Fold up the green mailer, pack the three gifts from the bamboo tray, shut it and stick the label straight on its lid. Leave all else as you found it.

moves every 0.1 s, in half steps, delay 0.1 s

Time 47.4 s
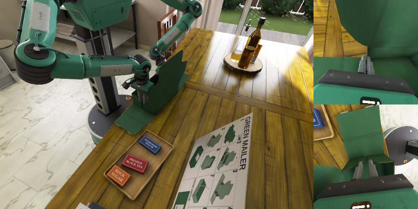C545 R485657410500600500419500559018e413570361 L529660454555558440426500433002e557586546

R501514504
L500498500
R497512501
hold
hold
L500496500498500499524
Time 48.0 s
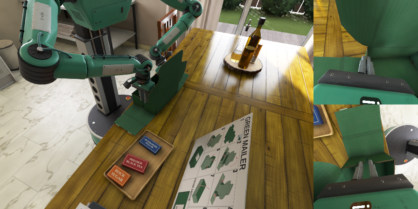C545 R486657412500600500419500559018e414571362 L529660454555558440426500433002e557586546

hold
hold
hold
L487488512
L466464535500498500500e502498513
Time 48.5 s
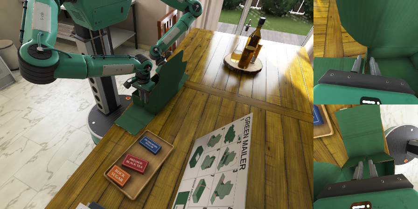C545 R486657412500600500419500559018e414571362 L529660454555558439426500433026e557586546

L468452554503498510495e512478536
L493458566507500528500e524446575
L521470571511502545492e529414608
L535478574512504553500e521396625
L541492575513504558495e507394622
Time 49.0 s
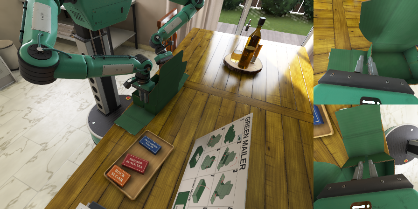C545 R486657412500600500419500559018e414571362 L527651468543570443427490432015e562576561

L541510575515504559500e497404603
L537524569512504553500e494418574
L531528560510504548500
L528530553510504544491
L524524541509504535500
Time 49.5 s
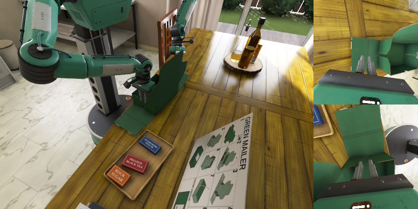C545 R486657412500600500419500559019e414571362 L536654487501588452436463432009e562552585

R496512501 L521516531508502524500e517442459
Re503506503 L516512525508500520500e510464472
Re501508503 L514514526506500519500e504486489
L512514526506500519500e496512511
L511510523505502517500e488532532
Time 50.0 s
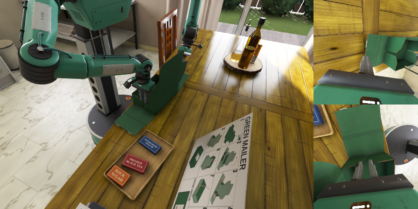C545 R486657412500600500419500559018e414571362 L542659496479588457446453430000e564540579

L503504514502502511500
hold
hold
hold
hold
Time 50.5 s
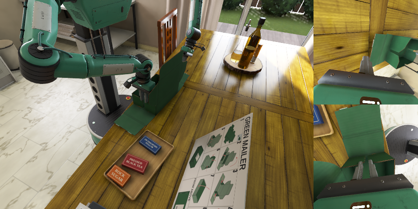C545 R486657412500600500419500559019e414571362 L544661499471587459449450430000e562545585

hold
L497498497
hold
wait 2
L491526495491500507500e495540509
L488554491480498514500e484580526
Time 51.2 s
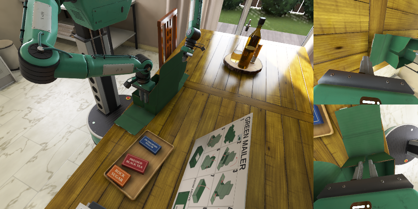C545 R486657412500600500419500559019e414571362 L544661499471587459449450430000e562545584

Re502500501 L486562493477496515500e480596527
L482536481483498511500e483570513
L474506467489500507500
R494504498 L475468463
R494496498 L477440468498500499520
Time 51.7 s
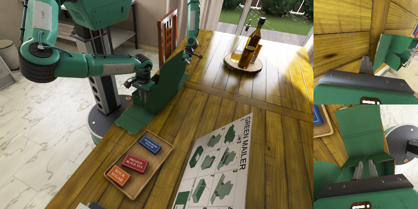C545 R486657412500600500419500559019e415570362 L539671494462576447456435438000e559562588

L479426471503500497500e515446488
R496498501 L474426471506500496540e515446482
L472434466508500495500e515456469
L469444461511500493525e515468465
L465456455e512488466
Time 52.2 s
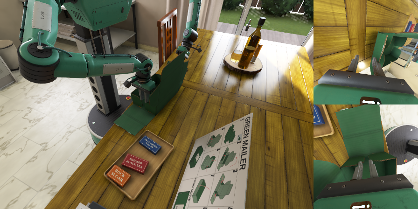C545 R486656412500600500419500559020e414570361 L534654486465578449455438436042e562550584

L461464450e508514473
L454474439e511524459
L449480430500500500503
R496506501 L448500428
R496510501500500500493 L450520433
